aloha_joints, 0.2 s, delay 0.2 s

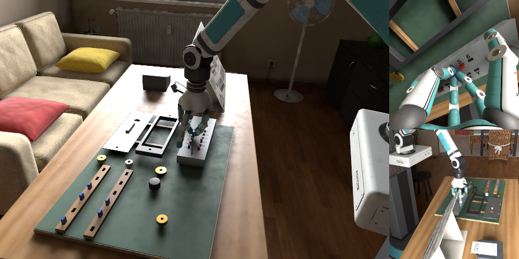R joints 15 44 97 0 39 152, 598 -145 66, -1 0 -100, -97 -22 1, 4, tips 0 -9 146, 89 -29 145, 6 8 147, -7 9 146, -89 -29 145. Torso joints 738. Base. Camera 300 638 591, 30 -79 -53, -92 -38 5
[0.264, 0.773, 1.696, -0.001, 0.676, 2.653, 0.02, 0.000, -0.009, 0.146, 0.089, -0.029, 0.145, 0.006, 0.008, 0.147, -0.007, 0.009, 0.146, -0.089, -0.029, 0.145, 0.738, 0.000, 0.000, 0.000]

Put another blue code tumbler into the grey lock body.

[0.263, 0.777, 1.697, -0.001, 0.670, 2.654, 0.00, 0.000, 0.004, 0.138, 0.089, -0.029, 0.145, -0.001, -0.002, 0.140, 0.001, 0.000, 0.140, -0.089, -0.029, 0.145, 0.738, 0.000, 0.000, 0.000]
